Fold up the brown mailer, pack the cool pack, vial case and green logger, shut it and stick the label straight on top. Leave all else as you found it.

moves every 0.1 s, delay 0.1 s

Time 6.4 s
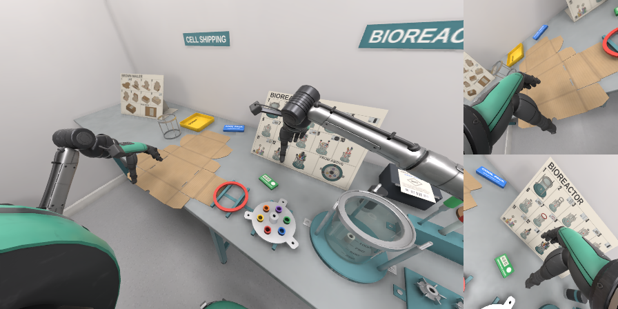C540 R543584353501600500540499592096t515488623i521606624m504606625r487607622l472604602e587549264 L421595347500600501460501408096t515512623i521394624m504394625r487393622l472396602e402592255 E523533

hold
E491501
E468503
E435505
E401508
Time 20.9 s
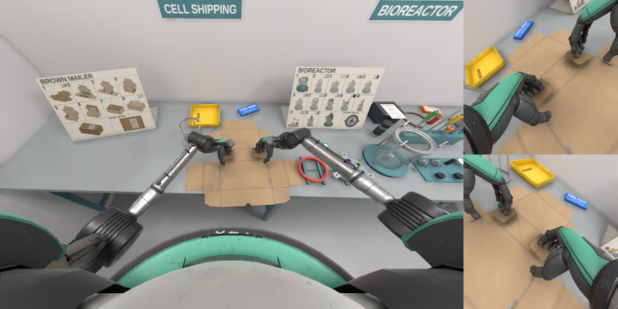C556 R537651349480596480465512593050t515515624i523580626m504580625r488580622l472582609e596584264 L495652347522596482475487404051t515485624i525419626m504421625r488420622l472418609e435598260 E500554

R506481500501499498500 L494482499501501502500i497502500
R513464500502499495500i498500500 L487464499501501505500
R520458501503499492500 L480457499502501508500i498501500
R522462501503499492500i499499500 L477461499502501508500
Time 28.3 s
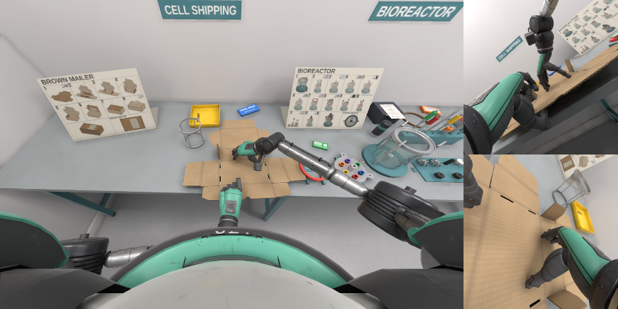C556 R519655345511599506411507545096t515487622i521606624m503610624r487607622l472604602e588585272 L507647307509573568491569428029t516484607i516423608m506456574r490460566l479460559e421598248 E500554

R504519498499500502500t501501501m501503501 L499489512506500499500t500499500
R505520497500500503500t501503501m501503501 L499492515
R506520497500500502500 L499493520499499500500t499498499
R506519497t501505501m502503500 L499493525t499497499
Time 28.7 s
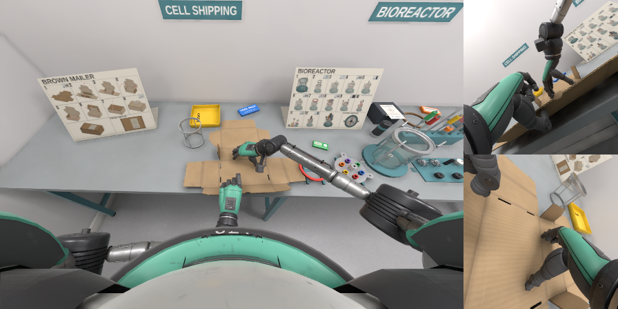C555 R519656346505599509411501545096t515485622i521606624m503609625r487607622l472604602e589586270 L507643311509568573492574433030t517485607i516423608m506456574r490460566l479460559e422598251 E500554

Rt501505502 L499493525498500500500
Rt501505502 L499495517498500500500t499497499
Rm501501501 Lt499497498
Rm501499501
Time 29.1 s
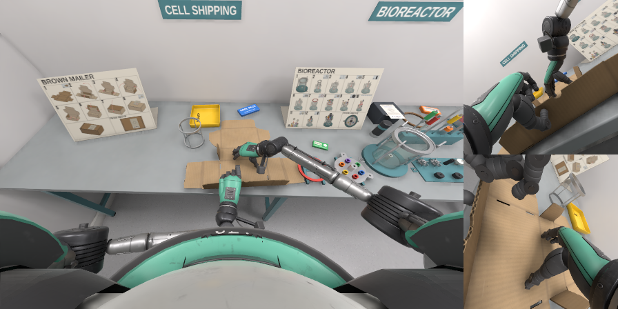C556 R519656346504599510411499546096t516487623i521606624m504610624r487607622l472604602e590586269 L507641317509569572492572431029t517484607i516423608m506456574r490460566l479460559e421597253 E500554

Rm501498502
Rt500505501m501497502 L499500506t498498499
Rt500506502m501496503 L498499516498503496500
Rt499506502 L497498529496506492500
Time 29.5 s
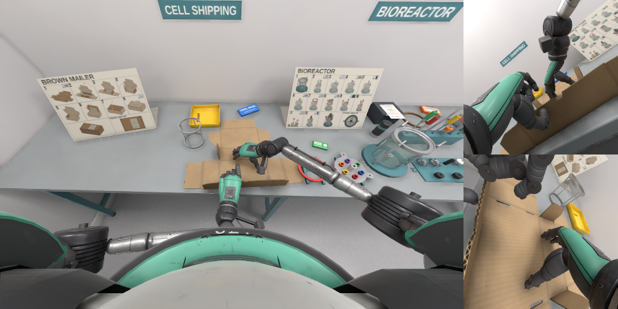C556 R519656346504599510411499546096t516486622i521606624m504610624r487607622l472604602e590586269 L507641318510569571492572431028t516482606i516423608m506456574r490460566l479460559e421597253 E500554

Ri499499500m501495503 L497500535496505493500
Rt499506502m501494502 L499503536497502496500t499499499e500494517
L499507533t499500500
Rt499506502i500501500m501493502 L498511529499500499500
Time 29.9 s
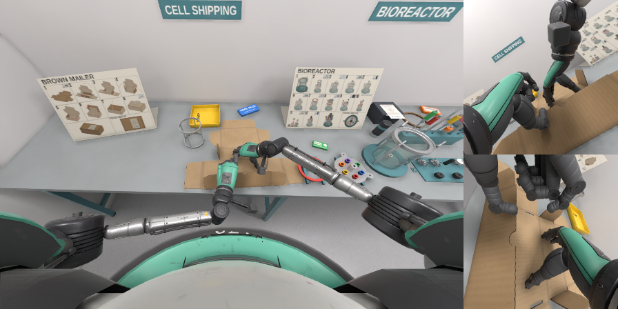C556 R519656346503599510411498545096t515487623i521605624m504610625r487607622l472604602e590586269 L507640331520571568494570429026t515481606i516423608m506456574r490460566l479460559e419594259 E500554

Rt499507502m501493503 L495516524499500498500t500502500
Rm501492503 L493518519500499498500
Rm502490503 L493517515t500502501
R503516498496499498500m503489503 L495512511
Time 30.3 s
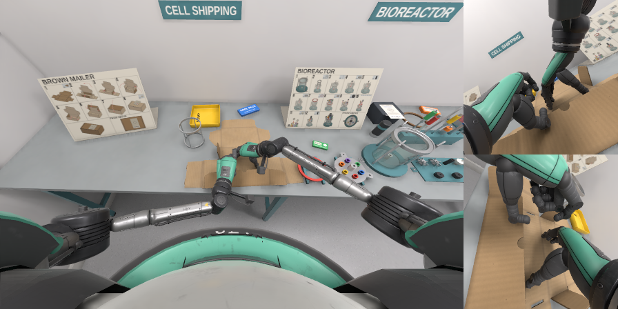C555 R520656346504599510411499546096t513489623i521607624m502611625r487607622l472604602e590586270 L506644339521571567497569428026t517481606i516423608m506456574r490460566l479460559e421594263 E500554

Rt502505502m504488503 L499502507495500502500t498504501
Rt503505502m504487503 L503491503491501504500
Rt503505502m504487503 L496483494490500506500t497504501e486492502
L483479483490498508500t498502500e477489499
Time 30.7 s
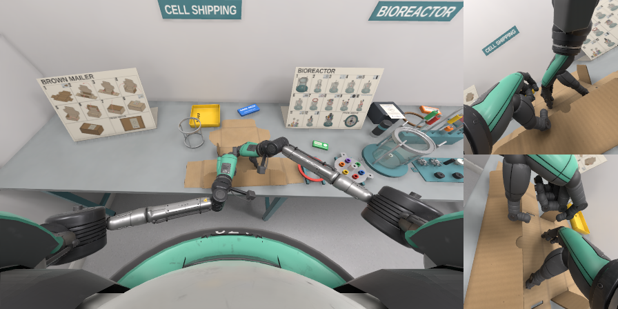C556 R519656346503599510411498545096t515487623i521606624m504609625r487607622l472604602e590586269 L506641337519578560494561421029t516484607i516423608m506456574r490460566l479460559e419593261 E500554

Rt501507502m502487502 L475480477489498509500
L475481478489498509500
L484488487493499506500t500499500
Rm503486503 L495496496t501499500
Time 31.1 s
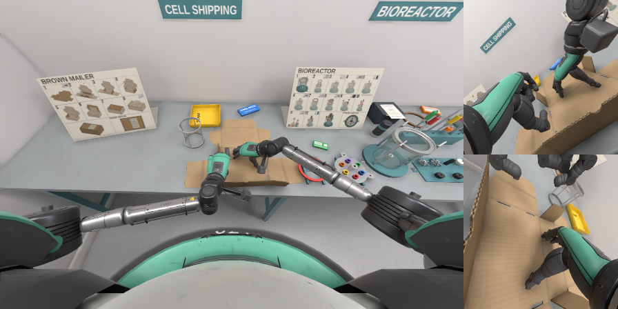C556 R519656346503599510411498545096t515487622i521606624m504608624r487607622l472604602e590586269 L496633328507588548490548413030t515485607i516423608m506456574r490460566l479460559e410588261 E500554

Rt502508502 L500500500499500501500t501498500
hold
Rt502507502m502485503
Rt499505502
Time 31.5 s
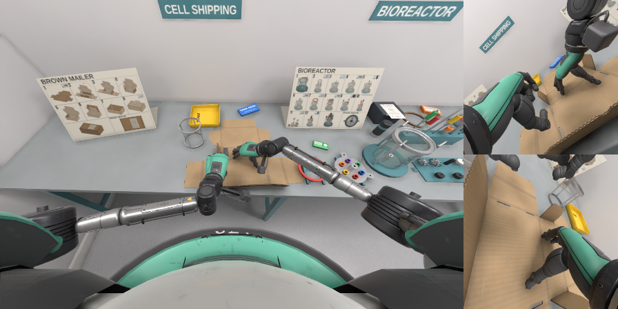C556 R519656346502599510411497545096t515487622i521606624m504609624r487607622l472604602e590586269 L495633327506588546489547412028t515483607i516423608m506456574r490460566l479460559e408587260 E500554

Rt501504502m502484504 Lt501501501i500499503
Rt497504501 Lt502505509i499492511
Rt500504501m502484504 Lt502515515i499482516
Rt503505501m502484503 Lt500523514i499476512
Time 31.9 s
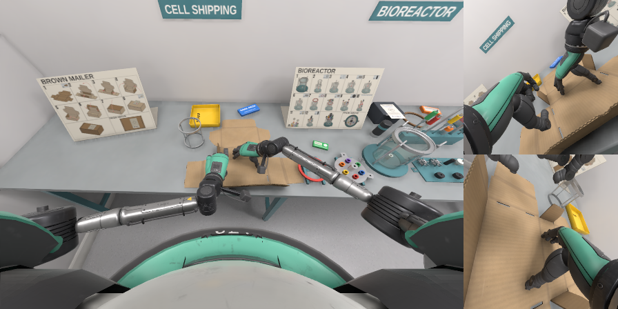C556 R519656346502599510411497545096t515485622i521606624m504608625r487607622l472604602e590586269 L495633327506588546489547412034t517486612i515418615m506456574r490460566l479460559e408587260 E500554

Rm502483503 Lt497523507i500481505
Rt503506502 Lt501515502
R504516495 Lt500507500
Rm502482503 Lt499502500
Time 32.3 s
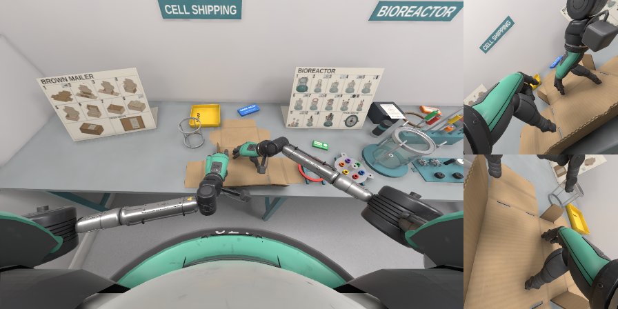C556 R519656346502599510411497545096t515485622i521606624m504608625r487607622l472604602e590586269 L495633327506588546489547412071t517511623i515395624m506456574r490460566l479460559e408587260 E500554

Rt502507502
R505509493496499496500t502508502 L496501494497499499500t498496501i500504501
R506496491497497496500t502509502m502482502 L486501478492498498500t499495501
R507488487499493496500t502508502m502482502 L479501464487498497500t500494501i500504501
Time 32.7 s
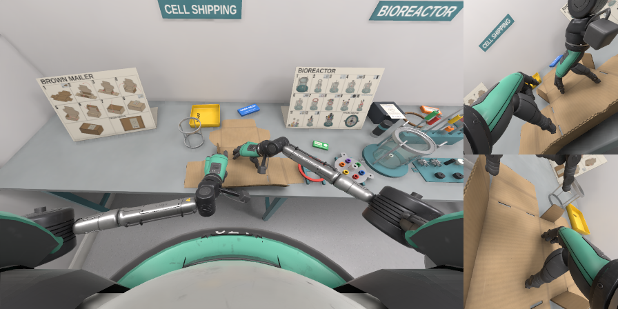C556 R519656344503599510410498544096t516490623i521606624m504605626r487607622l472604602e590586268 L494633324506590544491544411069t515510624i515397625m506456574r490460566l479460559e407587259 E500554

R508489483502489497500t500500501e517490497 L476500459485498496500t500495502i500507502r500500499e472482484
R508494481504485499500t498495500m499510499 L476501458485498496500t500499500i500502500r500501500e472479485
R508499480504484499500t498494499m498515498 L476502458485498497500t500499501i500504501r500500499e473478483
R508500480504484499500m498514498 L477503459485498497500t500494501i500508501m500500498r500500498l500500499e475477483
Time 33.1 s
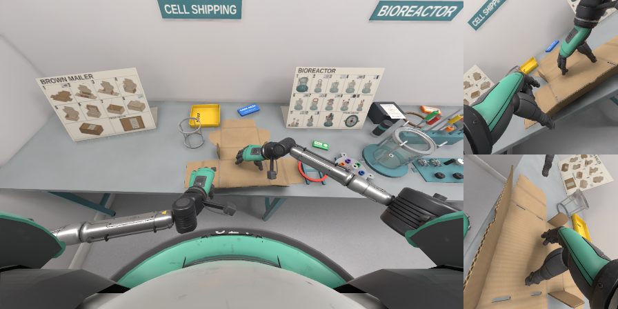C556 R523652336504599516403500525096t516489624i521606624m505599627r487607622l472604602e599582265 L482634303511597521496522403061t515506625i515403626m506456574r490460566l479460559e393578250 E500554

R509500479504484499500m499507498 L478505462486499497500t501486503i501514502m500500497r500500497l500500497
R509500479504484500500m500503499 L482515471489499497500m500500497r500500497l501500497
R508499480505484500500 L491532485t500506498i500491498m500500502r500500502l500500501
R507501480504488500500 L498536496t500511497r500500502l500500502
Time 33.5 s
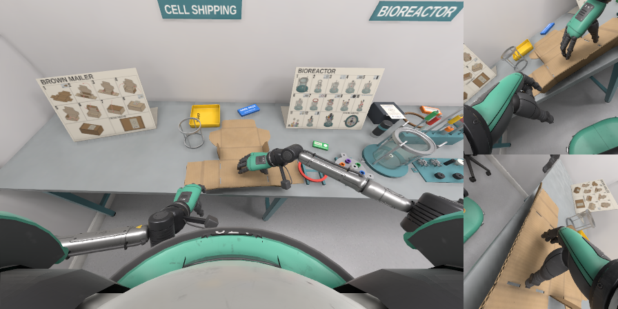C556 R526652329500598522400500504096t515488623i521606624m504606625r487607622l472604602e604580262 L475639291515599507498508400043t515493627i516415628m506456571r490460563l479460557e387572245 E500554

R504506479501494500500 L501521500
R502511483 Lr500500501l500500501
R501516491
R500515497
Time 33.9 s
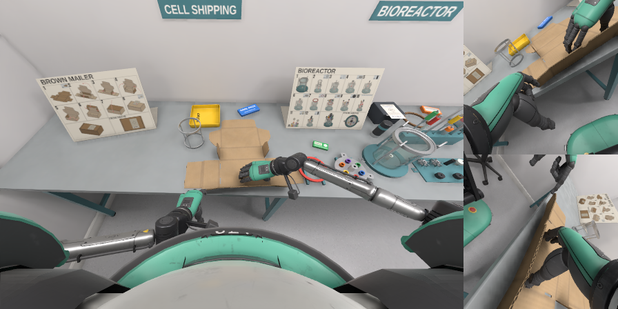C556 R528656321499597524400500495096t515488623i521606624m504606625r487607622l472604602e607578258 L475647290515599507498507400061t515505624i515401625m506456574r490460566l478460559e388574243 E500554

R499509500
Ri501499500
R501508500m500501501
hold
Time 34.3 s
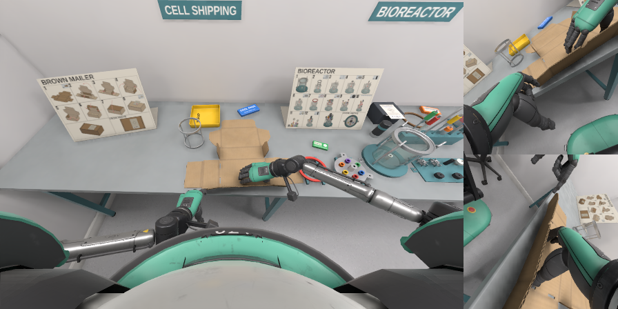C556 R527657322497597525400499495096t514486622i520606624m504605625r487607622l472604602e606579258 L475647291515599507498507400062t515505624i515401625m506456574r490460566l478461559e388574244 E500554

Rt501502501m500502501 L499501505t500494500i500506500
L497502513t500489500i500512500
Rt502503501i502498501 L497500522t500488500i500513500
L500495530t500488500i500513500
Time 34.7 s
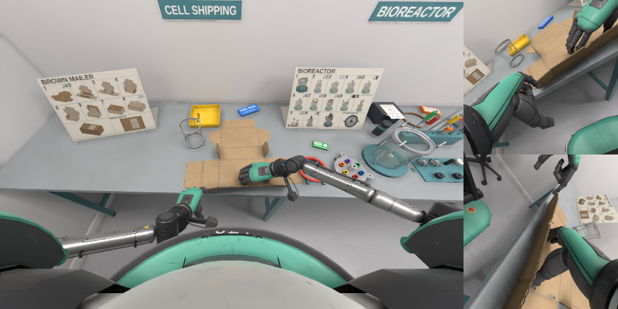C556 R527657322497597525400498495096t514487622i520606624m504605625r487607622l472604602e606579258 L475647294514599507498507400050t515498624i515410625m506456574r490460566l478461559e389574245 E500554

Rt502503501m501503500 L504493534t500488500i500513500e506502518
R501508500499500498500 L508496535t500488500i500512500
Ri501497501 L512498532t499490500i500512500
Rt502503501i501495501m500504500 L517500525t500491500i501511500
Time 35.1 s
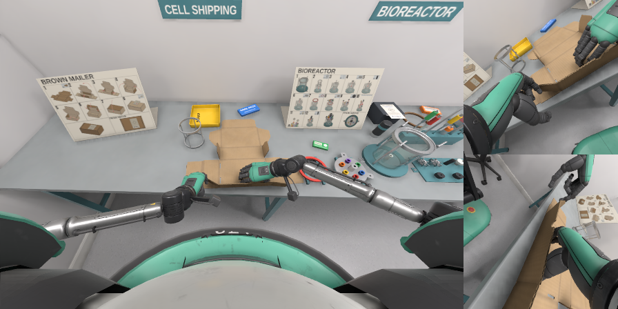C556 R528657322497597525400498495096t515487623i521606624m504605625r487607622l472604602e607579258 L477644308515599507498508400027t515484624i515426625m506456574r490460566l478461559e391575251 E500554

Rt503503501i501494501 L520499519t500491500i500504500
Ri501493502 L520499512t500490500i500504500
Rt504504501i501491502 L519499508t500499500i500503500
Rt504505502i500490503m500499500 L517500505t500496499i501509499m500500498r500500498l501500499
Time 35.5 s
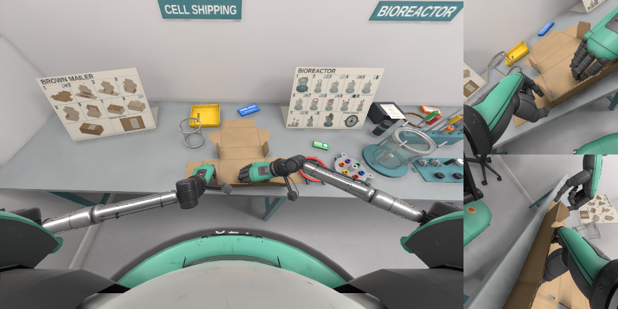C556 R527657321497597525400498495096t515486622i521606624m504609625r487607622l472604602e607579258 L485644315515599507498507400013t515473625i515435625m506456574r490460566l478461559e398580257 E500554

Ri500488503m500498500 L515500503t501491497i502513497m500500497r500500497l501500497
Rt502506502i500486504 L514500501m500500497
Rt502507502m500498500 L515500500t505489498m500500497r500500497e510505507
L515500499i501506498m500500497r500500497l500500498
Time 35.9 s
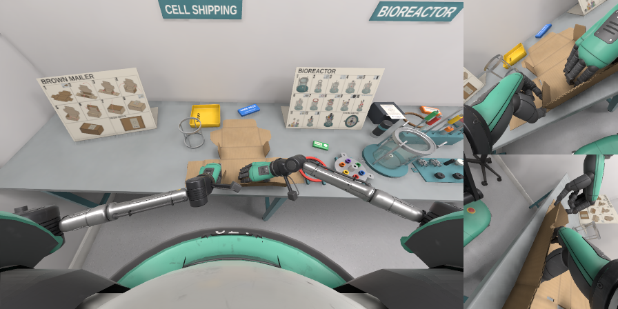C556 R528656322497597525400498495096t516486623i520601625m504607625r487607622l472604602e607579258 L491644316514599507498507400006t508471623i517445623m506456571r490460563l479460557e403584259 E500554

Rt501506502 L514499499m500500497l500500498
Ri502494501 L513499498t509493499i500503499m500500497r500500497l500499498
Rt501504501 L512499498t511495500i500501500m500500497r500500497l501499498
Ri503496501 L513499498t514497501i500498501m500500497r500499498l500499498
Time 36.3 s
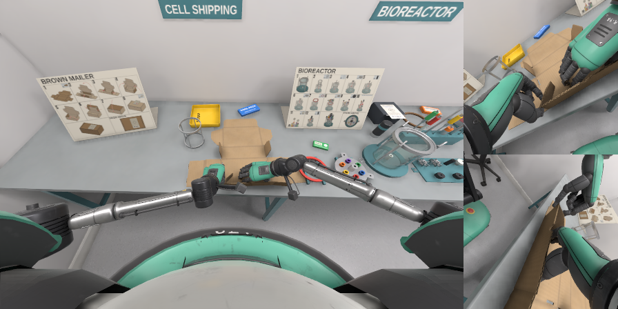C556 R528656322496597525400497495096t516489623i519596627m504606625r487607622l472604602e607579258 L494645315514599507498507400004t503471622i517447623m506456568r490460560l479460554e406585260 E500554

L510499500t509497500i500497501
Rt501503501i503496501 L505500500t501499500m500500501r499498500l500500501
Ri503496501 L503501500t499500500m500500502r499499502
Rt501501500 L503501500499500500500i499499501m500500503r500500503l500501503
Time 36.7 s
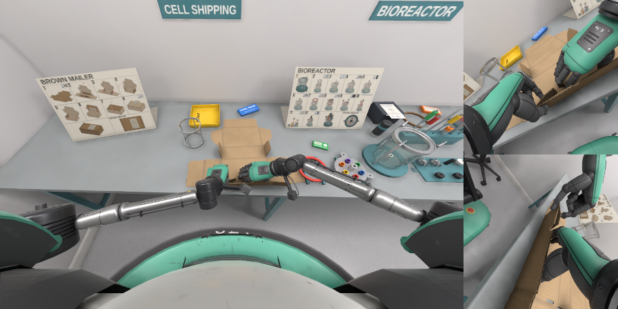C556 R527656322496597525400498495096t516490624i520597626m504606625r487607622l472604602e607579258 L497644314515599507498507400007t514471624i517443624m506456567r490459559l479459554e408587261 E500554

Ri504497501 L502496500t500501500m500500503r500501503
L501485501i499499500m500500503r500500503l500501502
Rt500501500 L500476502m500500503r500500502l501500502
R502511498i504498500 L499473503r500500502l501500502
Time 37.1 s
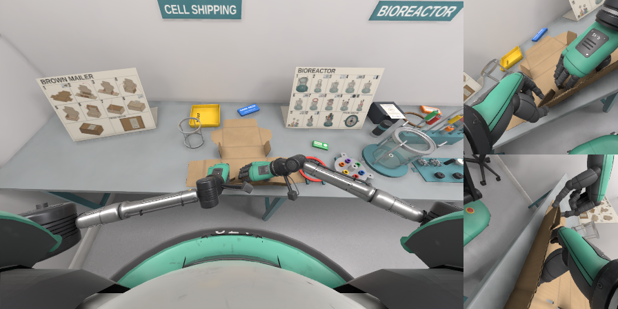C556 R527656322496597525400497495096t516490623i520597627m504606625r487607622l472604602e607579258 L498640314514599506498507400010t514474624i516441625m506456570r490459562l478460556e408587261 E500554

Ri504499500 L499479502t501499500i500499500m500500502
L500490502t501497501i499496501m500500502r500500502l500500502
Rt500502500i504499500 Lm500500502r500500502
Lt501498500m500500502
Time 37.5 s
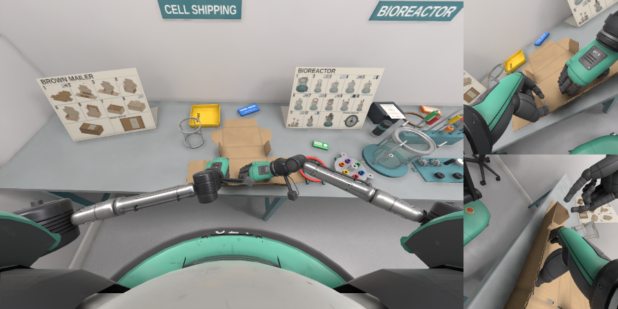C556 R527656322496597525400497496096t516489623i520598626m504606625r487607622l472604602e607579258 L498633314514599506498507400009t515471625i515439625m506456572r490459564l479460559e407585263 E500554

Rt501503500 Ll500501501
R501509500i504498501 L499500502500501500500t500501500i500498500
R498500513496499497500i504497501 L495499510502508502500t500507500i500493500e492490506
R494491529492499496500t500503501i504496501 L491498519503515504500t500512500i500487500e486482510
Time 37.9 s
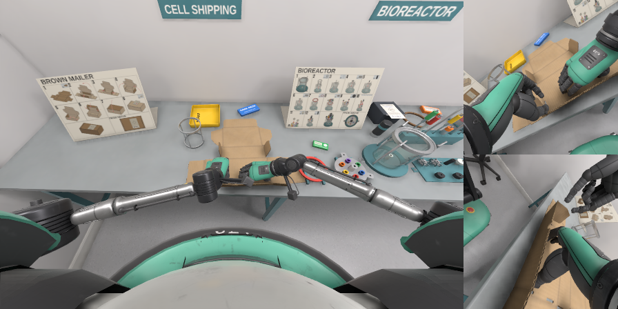C556 R527656322497597524400498496096t516490623i522599626m504606625r487607622l472604602e607579258 L497633315514599506496507400009t515470624i515437626m506456574r490459566l478461560e407585263 E500554

R490493542490500496500t499499501i501496501 L488498523503518504500t500514500i500485500
R489500541489500497500t499497501i498506499 L487497522504518504500
R492510524493500499500t499496500i497509498 L487497521504518505500
R497515508i497509498 L489497520504519505500
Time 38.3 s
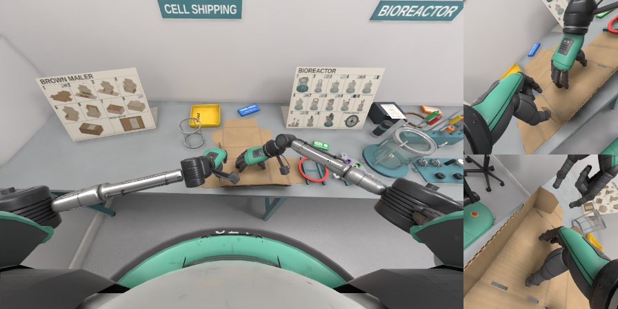C556 R524655337501600509400502495096t515489624i523599626m504606625r487607622l472604602e595581270 L492632323509599509469512405030t515484625i515421626m506456574r490459566l478461560e401577265 E500554

R502513499 L490497520504519504500
R503512498i499503499m498501501 L489497522504519504500
Ri499502499 L488498524503519504500
Rt501499500i500503499m499500502 L489499524503519504500
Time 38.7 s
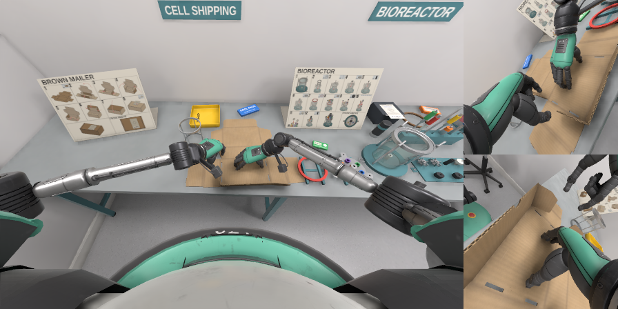C556 R523656339498600510400499495096t514488623i521605625m504606624r487607622l472604602e591582273 L487631334505599513443514419032t515485625i515421626m506456574r490459566l478461560e396570270 E500554

L492502524503519503500
L497504524503519501500e502481518
Rm498501502 L499505524503519500500e506478522
Ri500499500 L499505524502519500500e509477523
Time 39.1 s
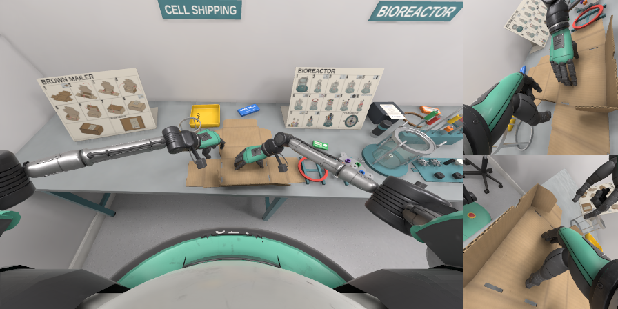C556 R523656338498600510400498495096t515488623i521607624m505606624r487607622l472604602e591582273 L485631343506598516422515439032t515485625i515421626m506456574r490459566l478461560e396561276 E500554

L498505524502519500500e512484520
Rt501499500 L498505523502518500500e513496514
Rm498502502 L499505523502517500500
L499505524503519500500
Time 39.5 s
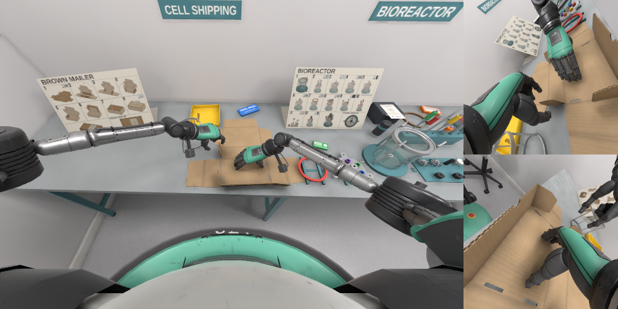C556 R523656338498600510400498494096t515488623i521606624m505606625r487607622l472604602e591582273 L484633353510598518409516462032t515485625i515421626m506456574r490459566l478461560e401555284 E500554

Rm497502502 L499505524503520500500
L500506524503520500500
L501511517502514500500
Rm497503501 L502519508
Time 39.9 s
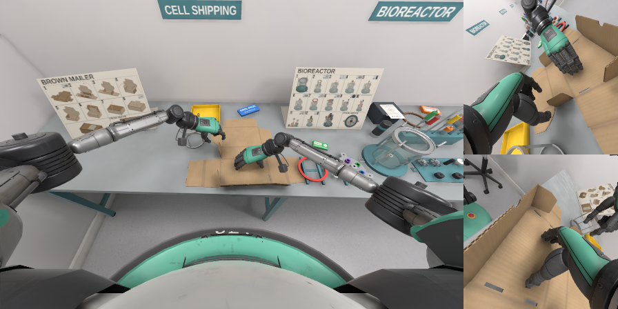C556 R523656338497599510400498494096t515488623i521606624m505606626r487607622l472604602e591582273 L484635363515597518402518489032t515485625i515421626m506456574r490459566l478461560e411563288 E500554

L502524502500501500500
L502524501
L502517501
L501508502
